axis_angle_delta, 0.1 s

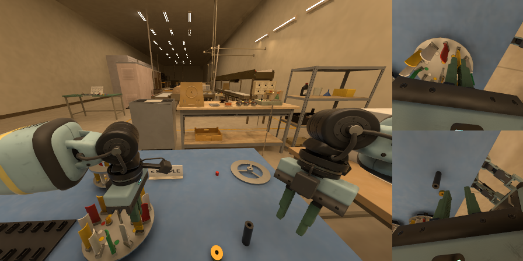R 413 -217 155, -12 24 -96, -87 -49 -1, 28. L 476 140 111, 0 0 -100, -100 2 0, 5. Base. Camera 228 -4 433, 94 -4 -35, -5 -100 0

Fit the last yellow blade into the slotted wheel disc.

right position: 0.0 0.0 0.0
left position: -0.1 0.0 -0.4; rotation: -0.70 0.03 -0.71 0.7; gripper: 0.0
